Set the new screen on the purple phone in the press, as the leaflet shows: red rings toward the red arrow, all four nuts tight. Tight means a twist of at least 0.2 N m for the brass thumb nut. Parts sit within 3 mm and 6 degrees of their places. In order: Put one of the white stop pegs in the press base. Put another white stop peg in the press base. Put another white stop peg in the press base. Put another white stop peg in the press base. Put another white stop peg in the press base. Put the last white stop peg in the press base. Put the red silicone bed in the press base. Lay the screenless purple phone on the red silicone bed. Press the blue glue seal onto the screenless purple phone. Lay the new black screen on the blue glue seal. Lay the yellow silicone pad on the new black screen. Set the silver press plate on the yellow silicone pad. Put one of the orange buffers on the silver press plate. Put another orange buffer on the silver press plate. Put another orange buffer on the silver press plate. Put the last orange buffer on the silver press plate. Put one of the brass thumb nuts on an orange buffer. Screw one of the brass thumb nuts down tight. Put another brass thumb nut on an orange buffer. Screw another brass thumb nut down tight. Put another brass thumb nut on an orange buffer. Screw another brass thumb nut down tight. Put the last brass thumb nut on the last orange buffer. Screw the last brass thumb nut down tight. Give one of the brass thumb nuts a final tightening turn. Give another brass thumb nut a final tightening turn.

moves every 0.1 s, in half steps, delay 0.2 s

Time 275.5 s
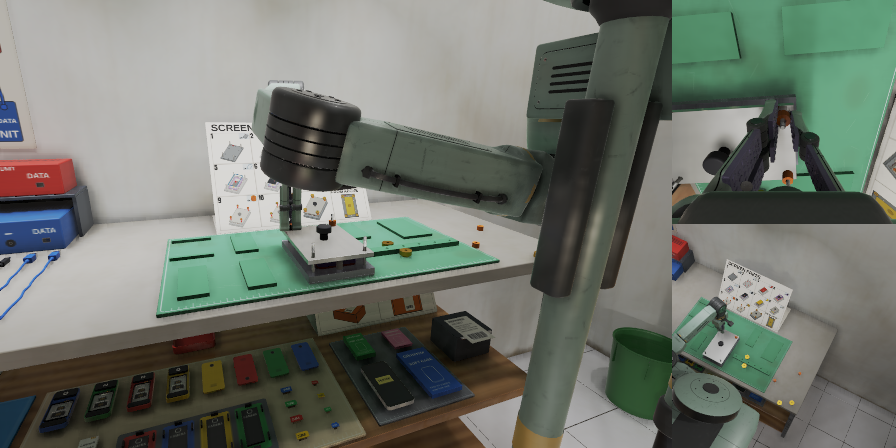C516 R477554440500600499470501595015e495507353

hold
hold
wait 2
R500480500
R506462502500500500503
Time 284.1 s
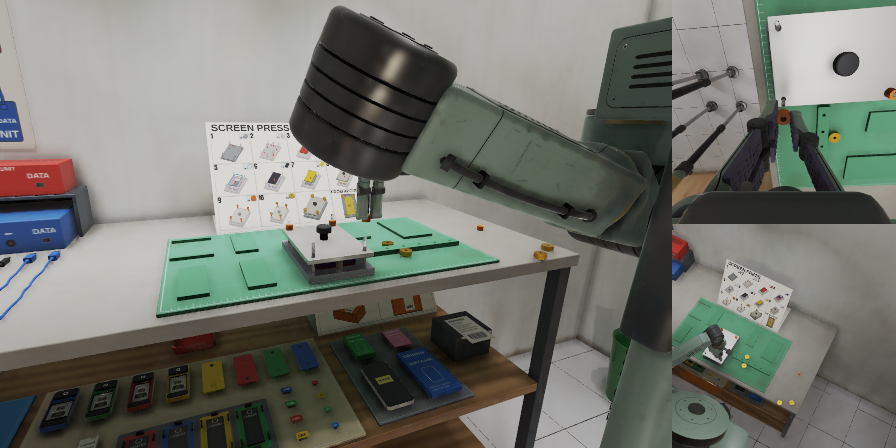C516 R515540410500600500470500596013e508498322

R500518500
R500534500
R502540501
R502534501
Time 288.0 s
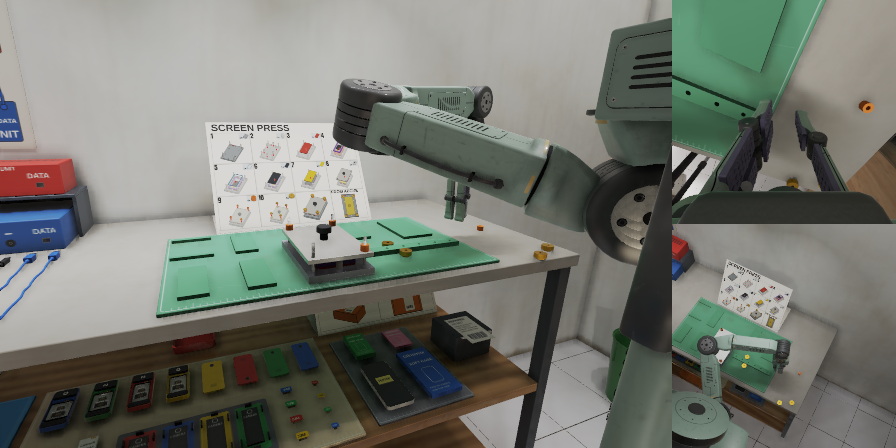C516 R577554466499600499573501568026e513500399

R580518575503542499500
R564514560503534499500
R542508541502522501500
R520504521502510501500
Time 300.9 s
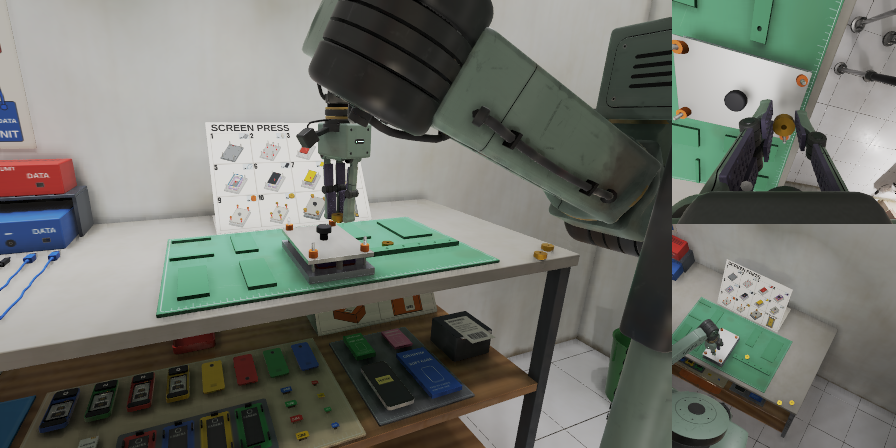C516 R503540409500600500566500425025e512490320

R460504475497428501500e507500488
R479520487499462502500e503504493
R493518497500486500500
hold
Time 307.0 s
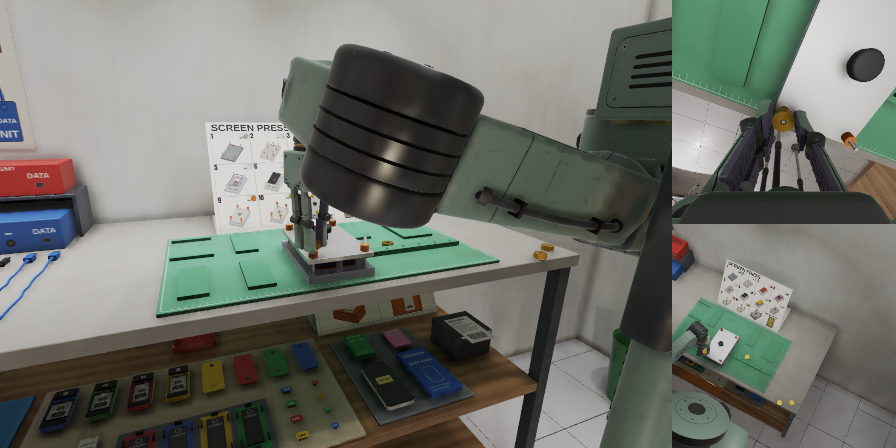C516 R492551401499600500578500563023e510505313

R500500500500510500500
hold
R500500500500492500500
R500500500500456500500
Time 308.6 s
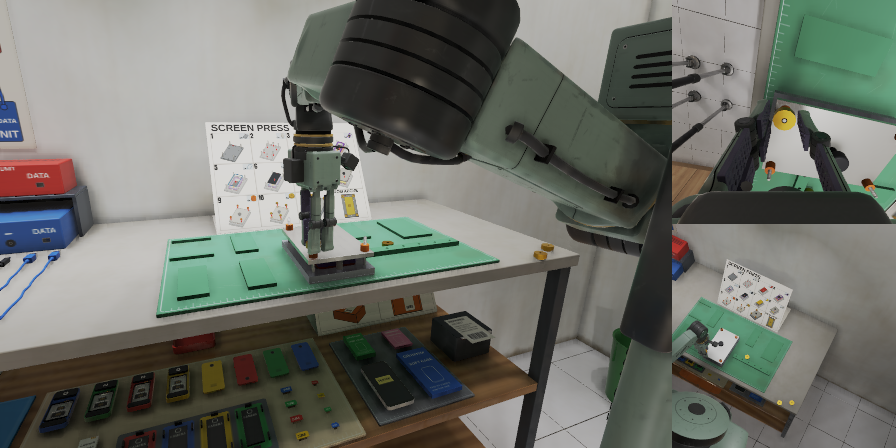C516 R492551401500600499436501577031e514493313

R498500499500394500500e498506499
R499500502502394501500e501502498
R500500500500392500500e500502500
R500500500500392500500
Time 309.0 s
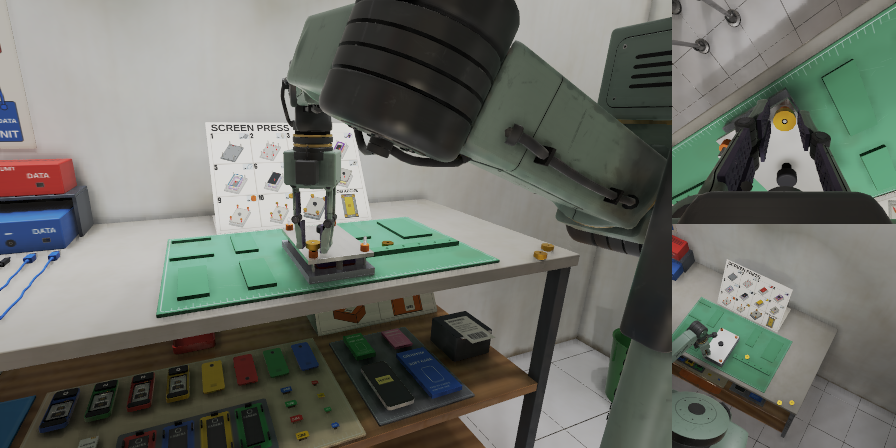C516 R492551401501600500400501509031e513494313

R500500500500394500500e498506499
R500500500500394500500e498504499
R502500501500394500500e498506499
R500500500500394500500e500500500
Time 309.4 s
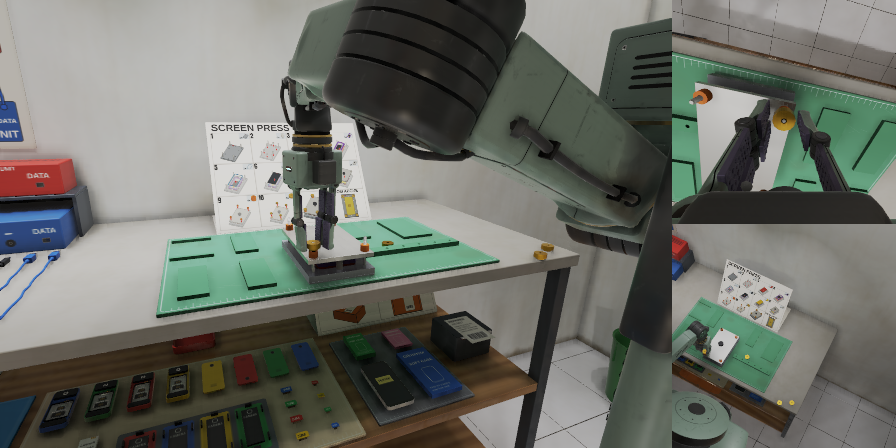C516 R492551400500600500423500436031e514494313

R500500500500392500500
R500500500500394500500e500498500
R500500500500390500500e500500500
R500500500500390500500e494516500
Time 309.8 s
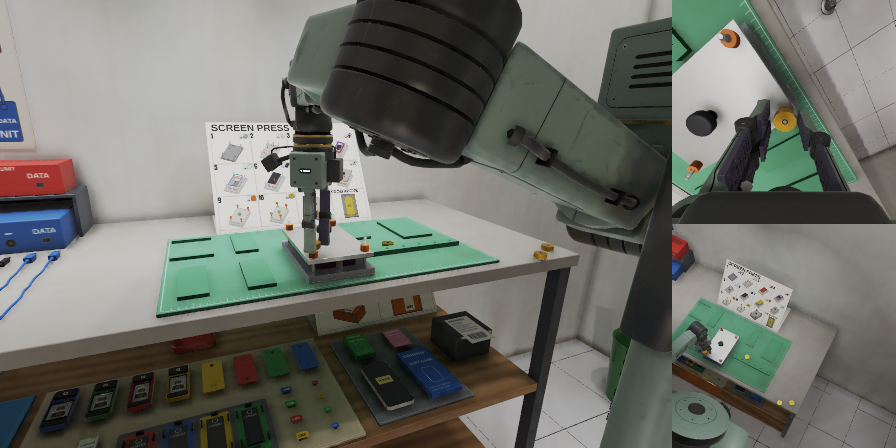C516 R492551401500600501488501401031e514493313

R500500500498396499500
R500500500500420500500e504490502
R500500500500446500500
R500500500500472500500
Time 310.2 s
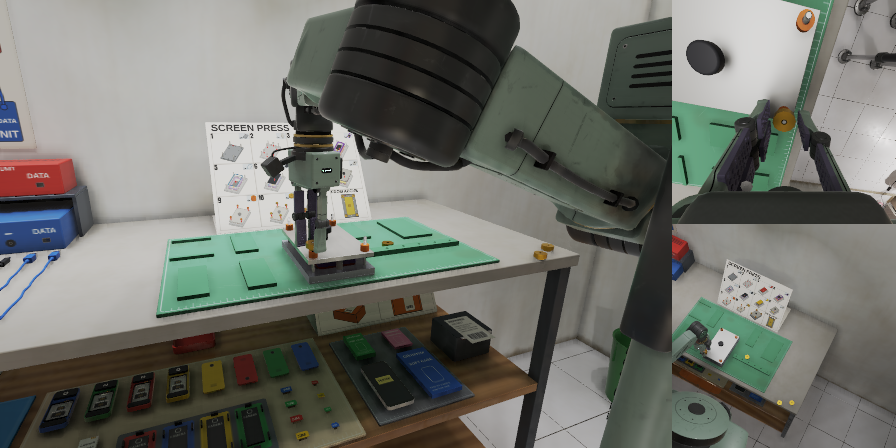C516 R492551401500600500561500421031e514494313

R500500500
hold
R500500500500502500481
hold
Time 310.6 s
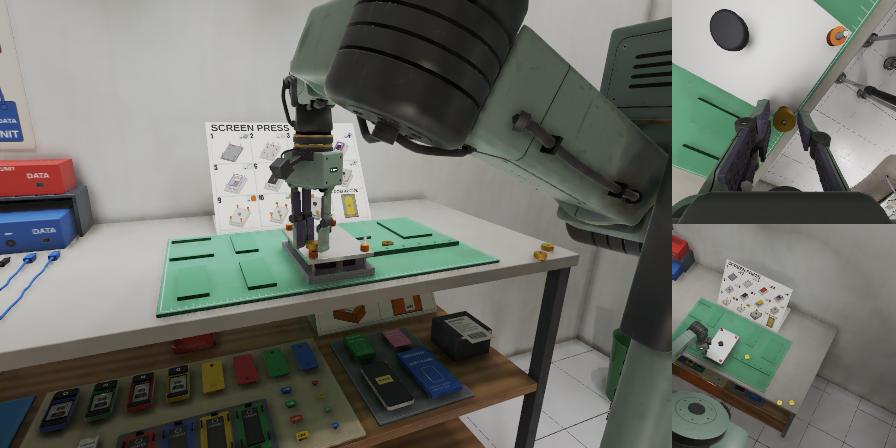C516 R492551401500600500579500439031e514492313

hold
hold
hold
hold
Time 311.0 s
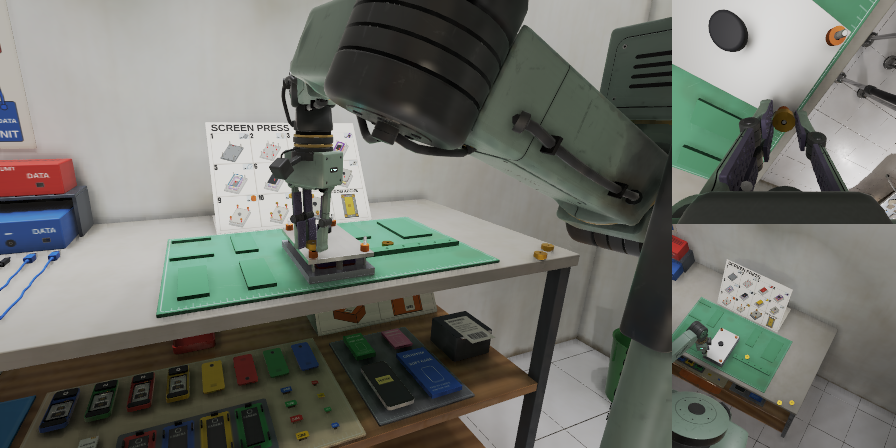C516 R492551401500600500579500439025e514492313

hold
hold
R500500500502542501500
R500500500500586500500
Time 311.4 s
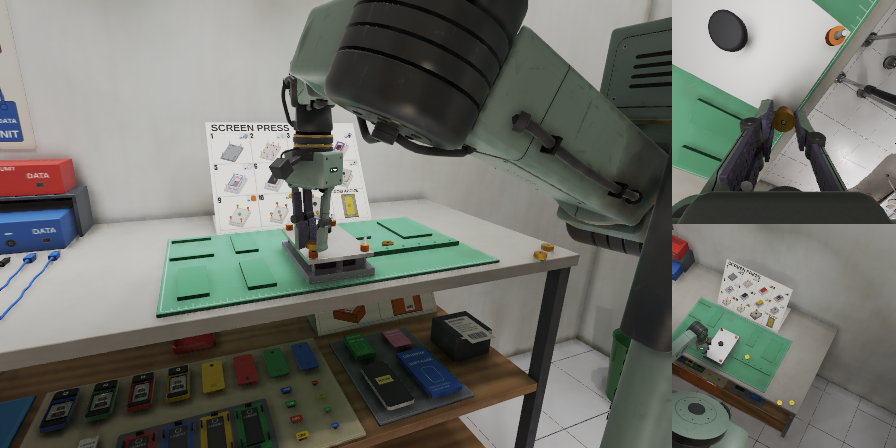C516 R492551401500600500579500439024e514492313

R500500500500606500500
R500500500500606500500
R499500502500608500500
R499500502501606498500
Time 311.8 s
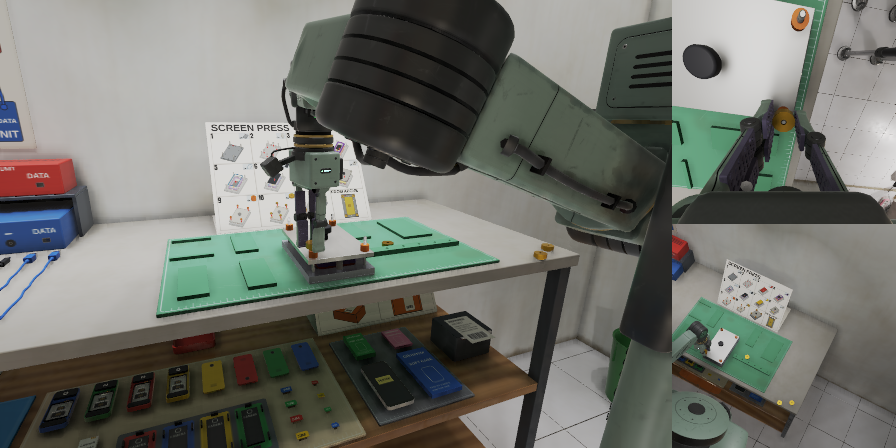C516 R492551400500600500542500409023e513497313

R499500502501606498500
R499500502500606500500e493520501
R499500502502608501500e500502500
R501500503502606501500
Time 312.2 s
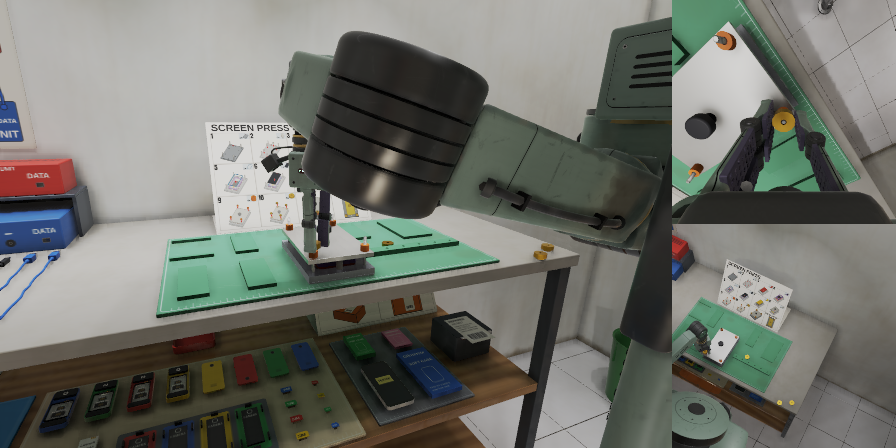C516 R492551400500600500466500406023e510504313

R501500503500608500500e501492503
R501500503500608500500
R501500503500606500500e496512500
R502500501501608498500e502494501
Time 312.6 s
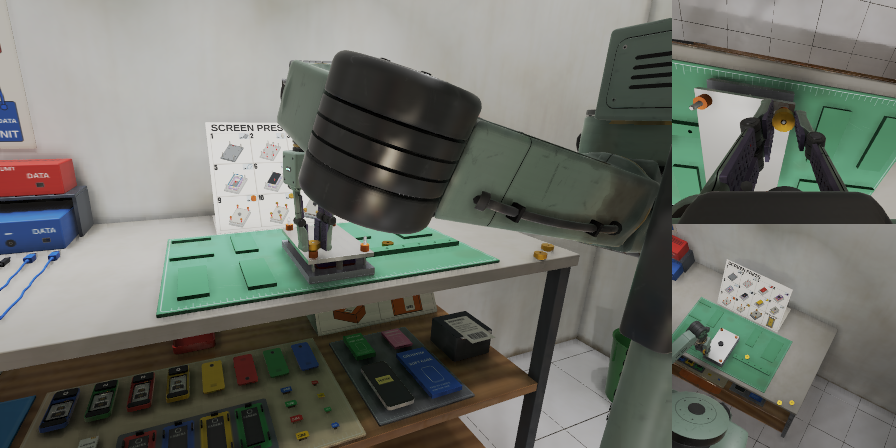C516 R492551400500600500410500457023e510504313

R502500501501606498500
R502500501500606500500e500500500
R502500501500608500500e502490501
R502500501500608500500
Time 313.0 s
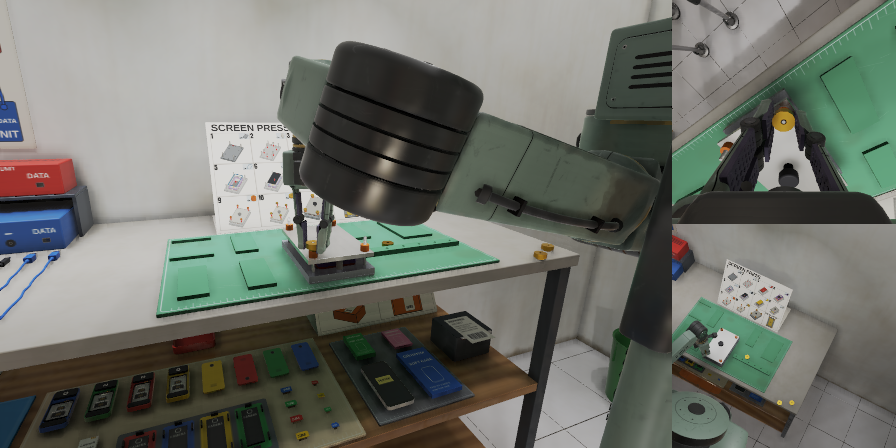C516 R492551400500600500405500532023e510504313

R502500501500608500500e497508501
R502500501500608500500e503494499
R502500501500608500500
R502500501500606500500e497508501
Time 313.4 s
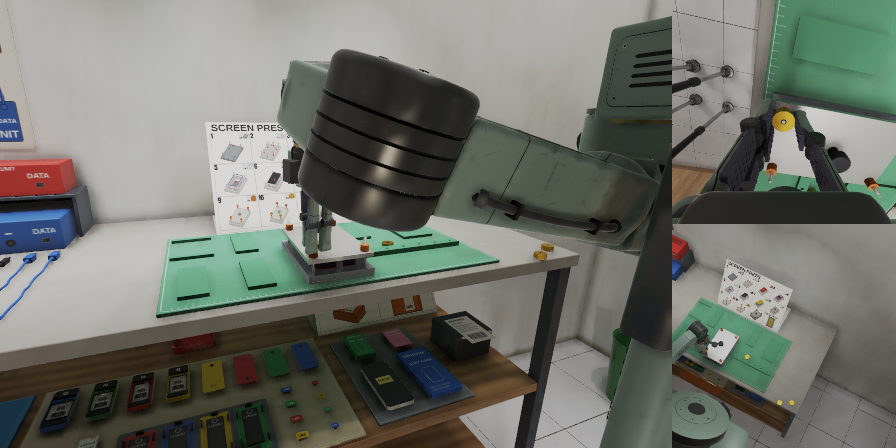C516 R492551401500600500455500589023e510505313

R502500501501608498500e503494499
R500500500501606498500
R500500500500608500500
R500500500500602500500
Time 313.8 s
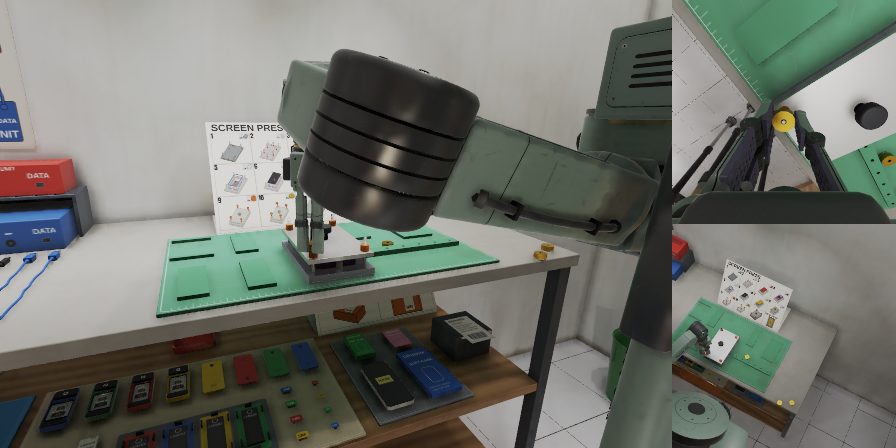C516 R492551401500600500530500596023e510504313

R500500500500584500500
R500500500500558500515
R500500500500528500508
hold
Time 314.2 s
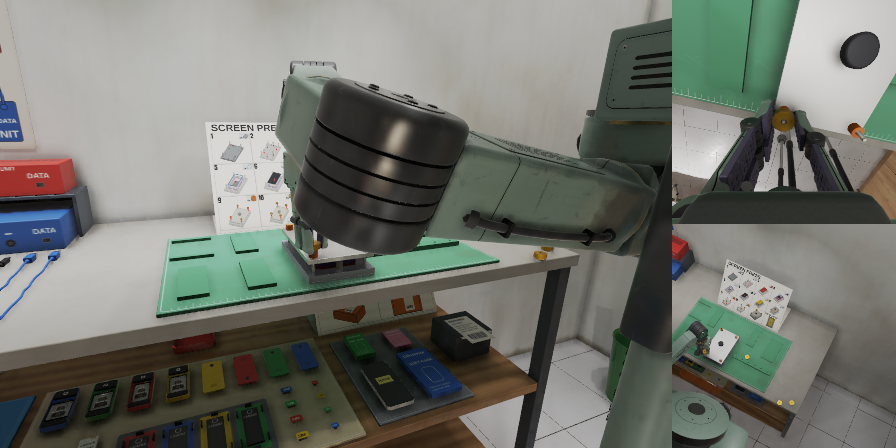C516 R492551400500600500585500553023e508509314

R500498500
R500500500500492500500
R500500500500456500500e504480500
R500500500500418500500
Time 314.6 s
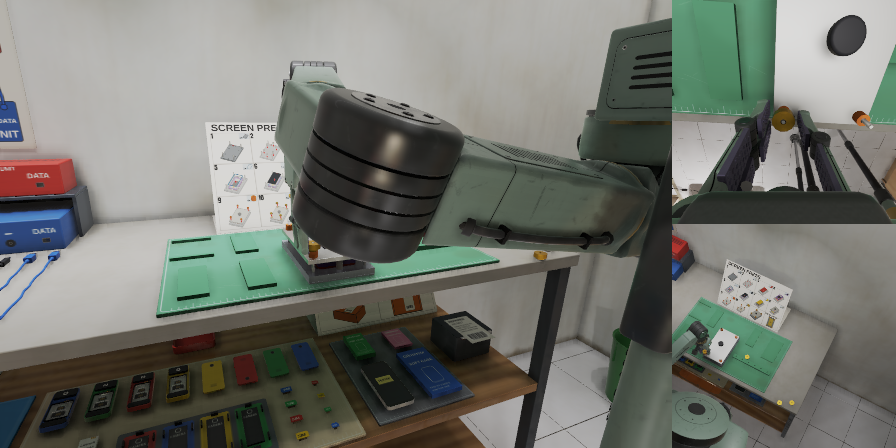C516 R492551401500600500591500542031e508510314

R500498500500398500500
R500500500500394500500
R500500500500394500500
R500500500500394500500
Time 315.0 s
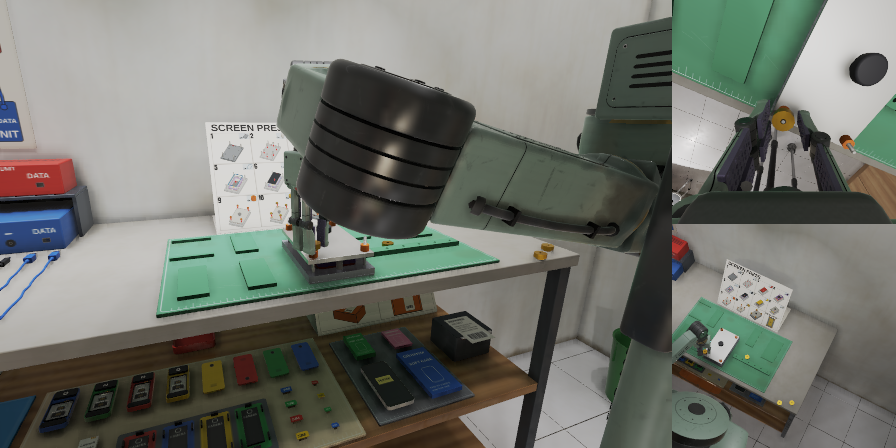C516 R492551401500600500560500580031e509505313

R500500500500392500500
R500500500502394501500e516460498
R501500498502392501500
R501500498500394500500e507482499
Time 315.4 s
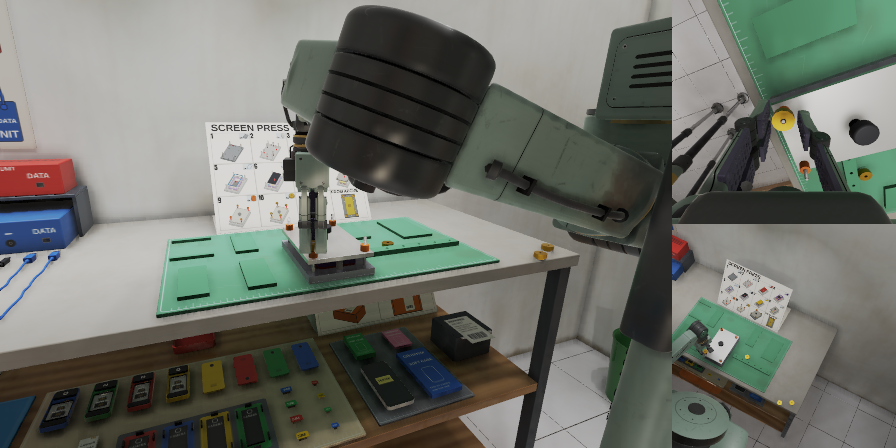C516 R492551401500600499487501599031e511499313

R500500500500394500500e500500500
R499500502500392500500
R500500500500392500500e500500500
R500498500500394500500
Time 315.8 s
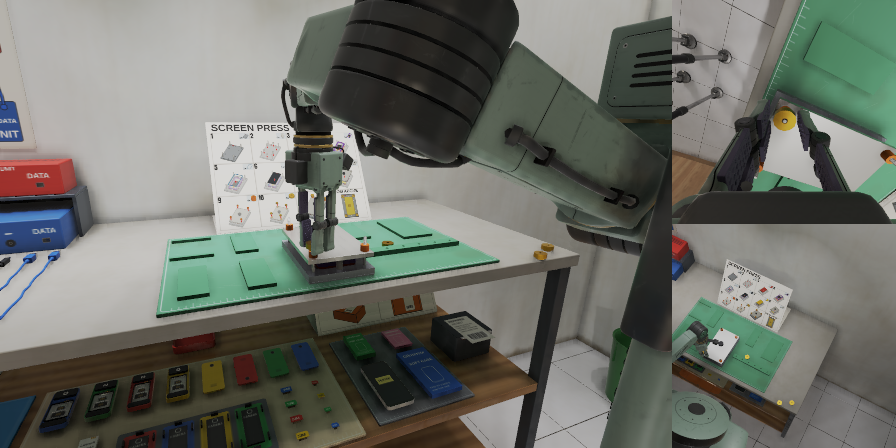C516 R492551401500600500422500562031e513494313

R500500500500392500500e498506499
R500500500500394500500e498506499
R500500500500394500500e501500498
R500500500500394500500e500502500
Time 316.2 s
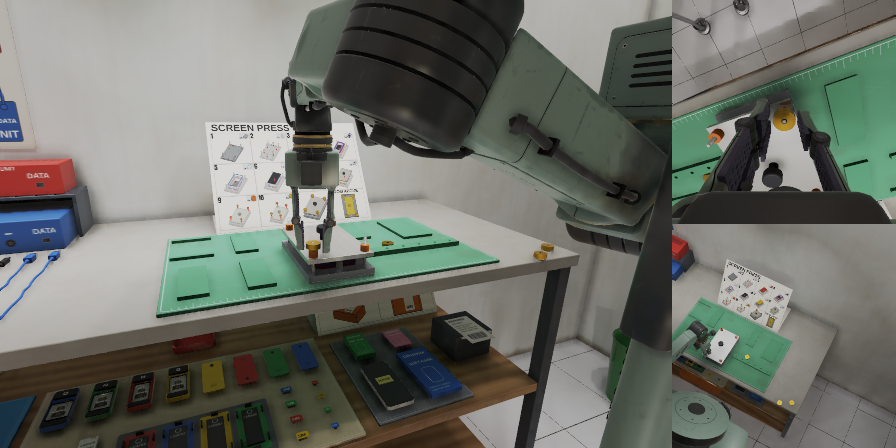C516 R492551400500600500401500489031e514493313

R500500500500394500500
R500500500500392500500e498506499
R500500500500392500500e498504499
R500500500500392500500e498506499
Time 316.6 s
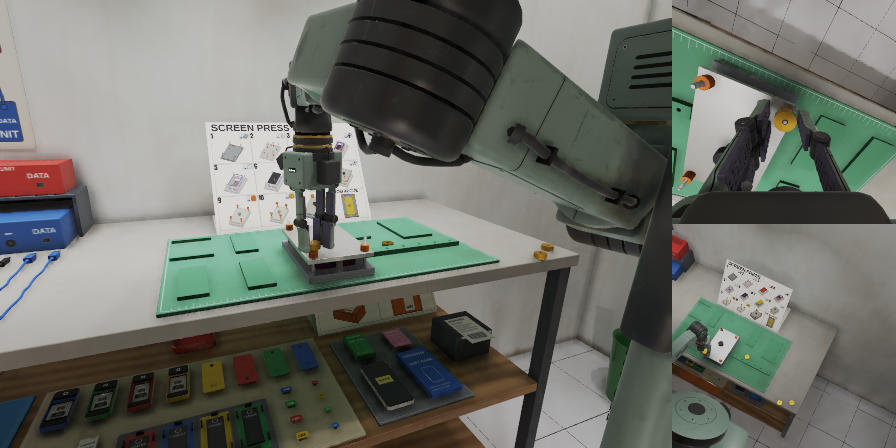C516 R492551401501600500436501423031e514493313

R500500500499394502500e500498500
R500500500500394500500e502496501
R500500500500394500500e498504499
R500500500500398500500
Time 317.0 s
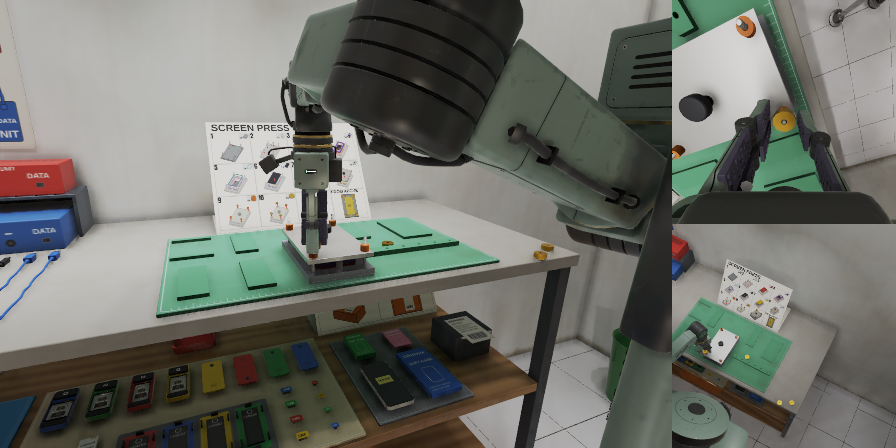C516 R492551401500600500509500400031e514494313

R500500500500418500500e502496501
R500500500500446500500e494516500
R500500500500472500500
hold
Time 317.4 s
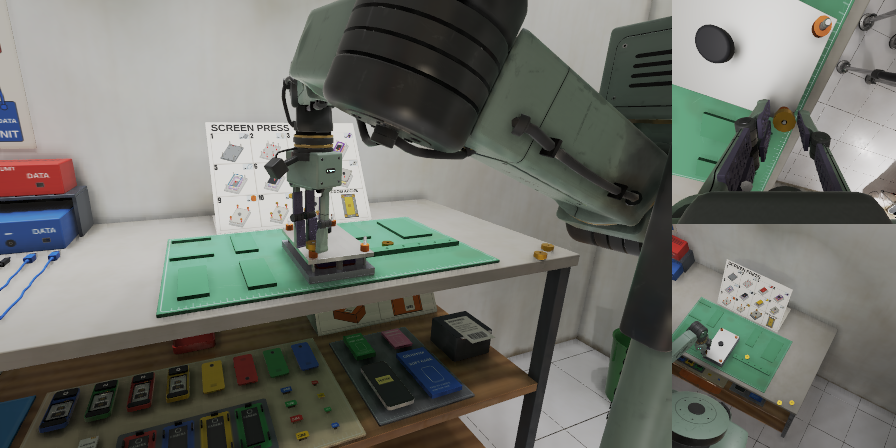C516 R492551401500600500571501430031e514493313

hold
R500500500500500500481
hold
hold
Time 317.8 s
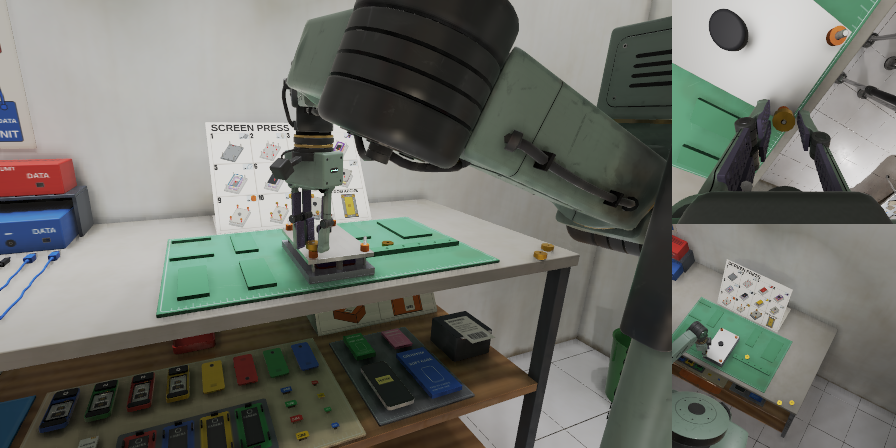C516 R492551401499600500579501439031e513495312

hold
hold
hold
hold
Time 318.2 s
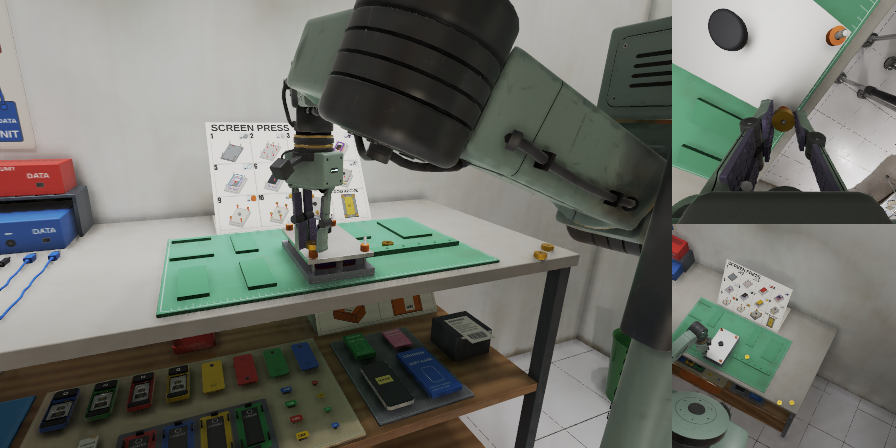C516 R492551400500600500579500439024e513495312

hold
R499500502500542500500e491522501
R499500502500586500500
R499500502500608500500
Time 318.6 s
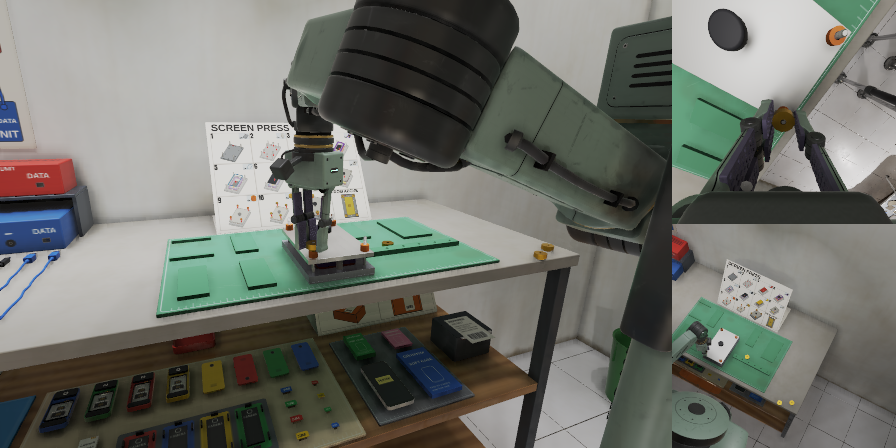C516 R492551400500600500578500438023e513495312

R499500502500608500500
R499500502500610500500
R499500502500610500500
R499500502500610500500e498502506
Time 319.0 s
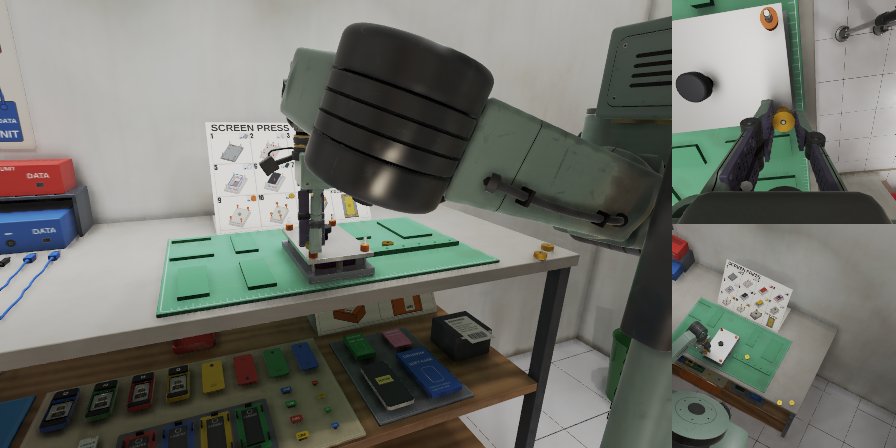C516 R492551400500600500514500401023e511502312

R499500502500610500500
R501500503500608500500e501492503
R501500503500608500500e501492503
R501500503500610500500
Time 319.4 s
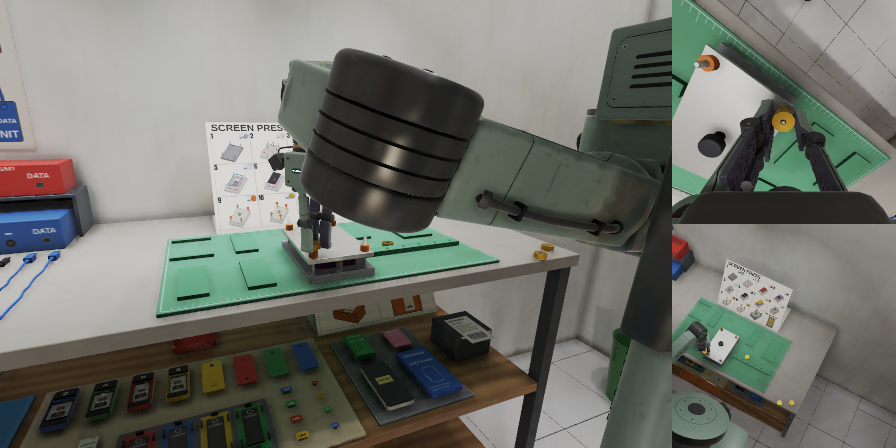C516 R492551400500600500441500419023e510505313

R501500503500610500500e498500506
R501500503500610500500e501492503
R501500503500610500500
R502500501500610500500e502494501
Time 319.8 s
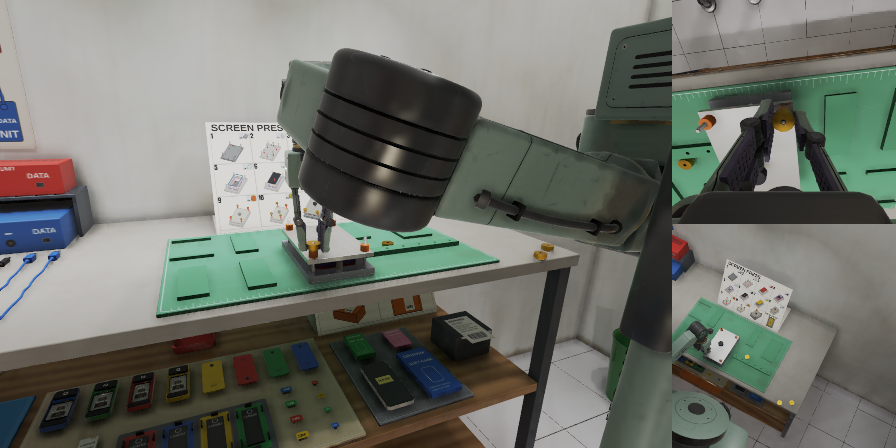C516 R492551400500600500401500484023e510505313

R502500501500608500500
R504500502500610500500e497508503
R502500501500606500500e502492501
R502500501500610500500
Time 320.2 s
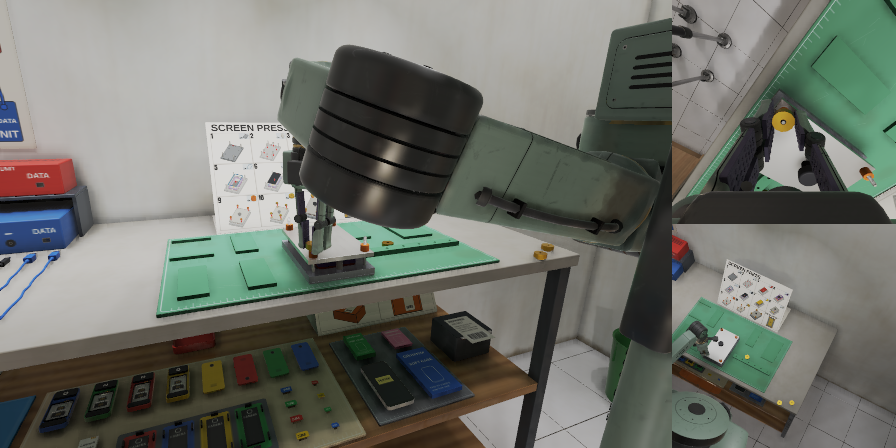C516 R492551400500600500419500558023e510504313

R502500501500608500500e497510503
R502500501498608499500e500496500
R502500501498606499500e501490503
R503500499498608499500
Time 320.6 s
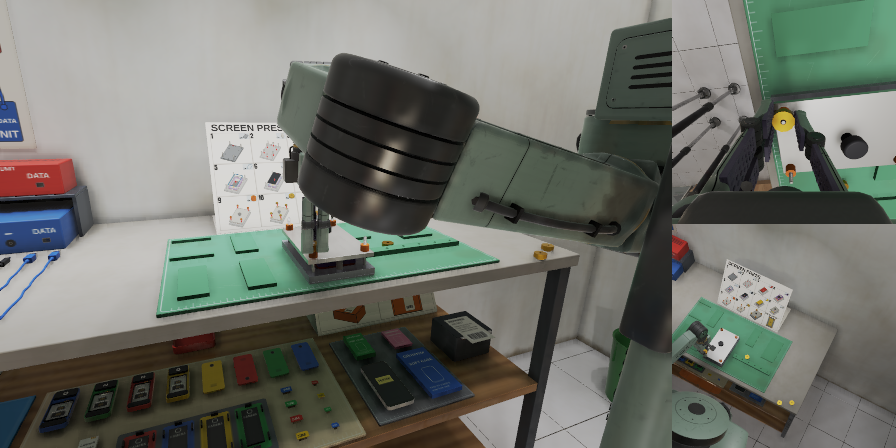C516 R492551401500600500483500599023e510505313

R503500499498608499500e500498500
R503500499498608499500e501492503
R501500498500602500500
R500500500500582500500
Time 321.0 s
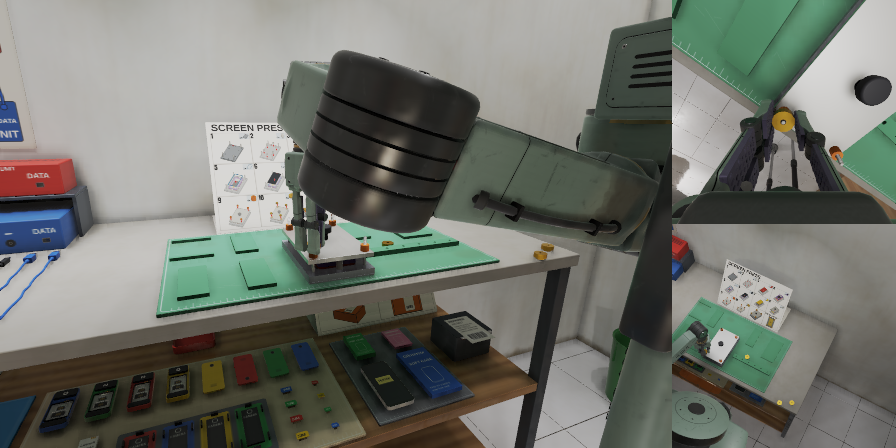C516 R492551401500600500557500582023e510505313

R500500500500556500514
R500500500500528500508
hold
hold
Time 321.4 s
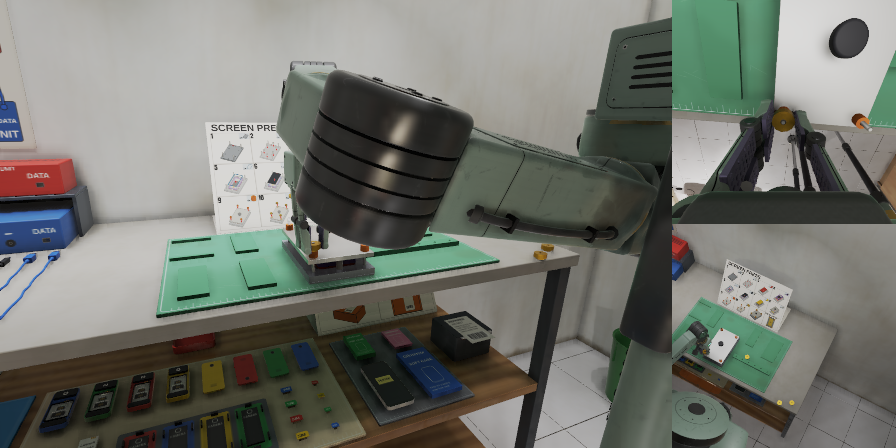C516 R492551401500600500591500542026e509508313

R500500500500492500500
R500500500500456500500
R500500500500418500500
R500500500500398500500
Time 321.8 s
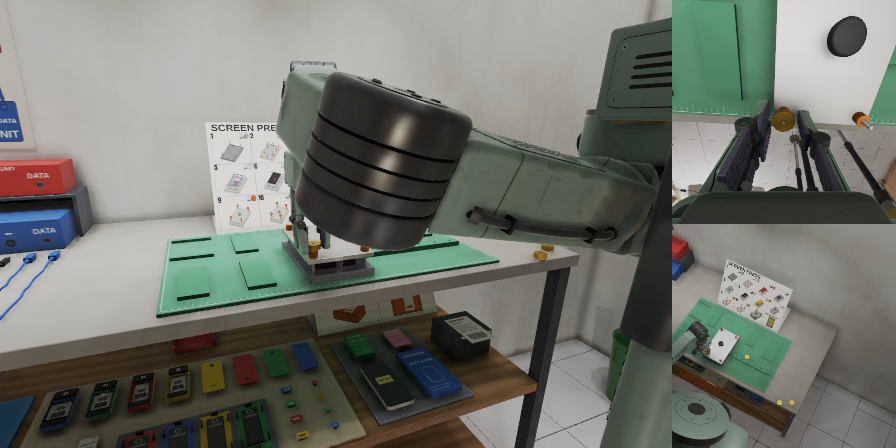C516 R492551401500600500589500545031e509508313

R500500500500396500500e512462498
R500500500500396500500
R501500498500394500500
R501498498500394500500
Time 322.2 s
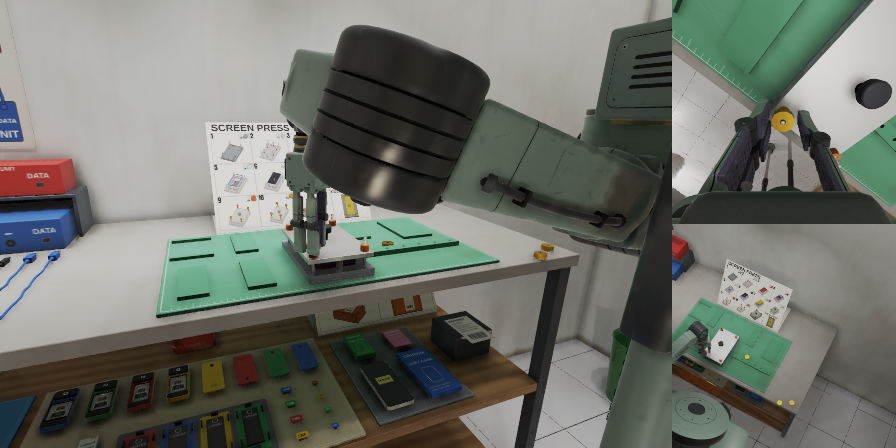C516 R492551401500600500537500593031e511502313

R500498500500396500500
R500500500500394500500e506482500
R500500500500392500500e503494499
R500500500502394501500e503498499
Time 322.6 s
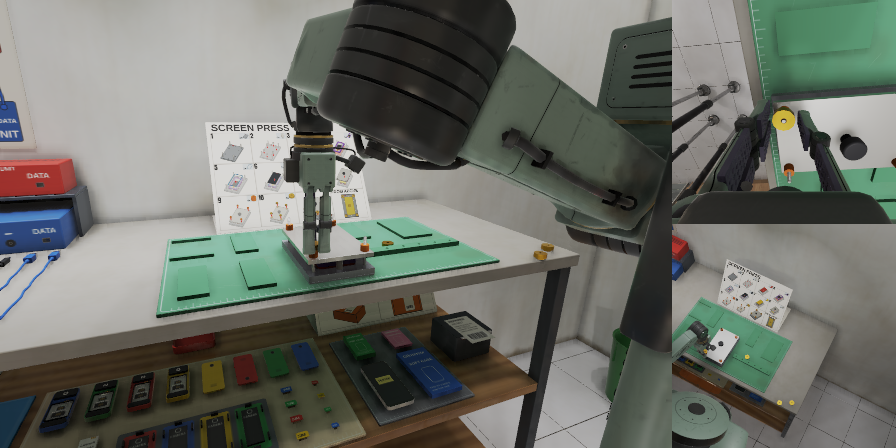C516 R492551401500600499462501592031e513495313

R500500500502396501500e499506497
R500500500500394500500
R500500500500394500500e497506501
R500500500500396500500e500504500
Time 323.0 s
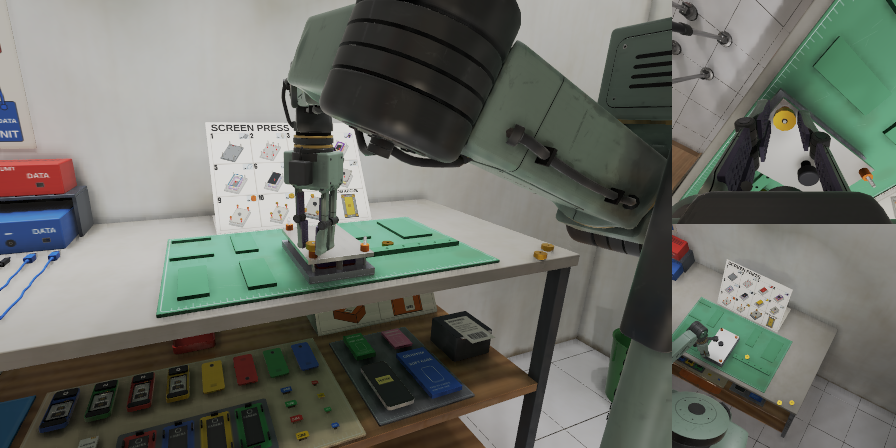C516 R493551400500600500408500540031e514494313

R499500502500396500500e503496499
R498500499500392500500e500498500
R500500500500392500500
R500500500500394500500e499506497
